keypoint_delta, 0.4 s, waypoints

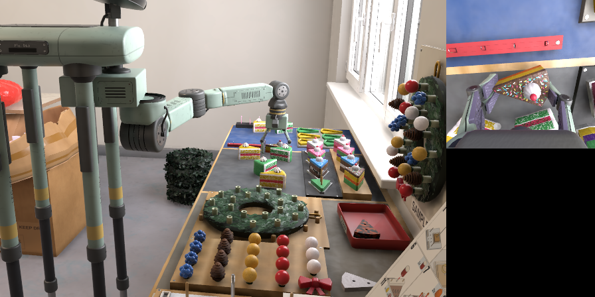R 218 539 1791, 0 100 0, 98 0 -21, 83. Base. Camera 553, 0 29 96, 100 -1 0

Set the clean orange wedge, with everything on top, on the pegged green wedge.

R502409492505500494495500503
